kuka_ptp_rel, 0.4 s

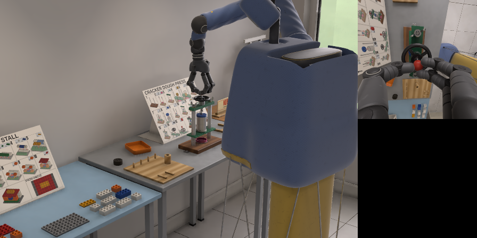R joints 124 36 -120 118 -72 24 -20, 648 -183 1024, -8 -3 -100, -99 -14 9, 8, tips 0 -18 158, 15 16 160, -15 9 159. Torso joints 650. Base. Camera -1339 1729 1815, 71 -63 -32, -66 -75 0

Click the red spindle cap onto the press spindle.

PTP_REL {A1 -0.43, A2 -0.65, A3 -0.63, A4 -0.90, A5 -0.91, A6 0.74, A7 -0.93}
GRIP(0.0)
SET_thumb({thumb_x 0.0, thumb_y 1.1, thumb_z -0.5})
SET_index({index_x 0.0, index_y -1.0, index_z -1.0})
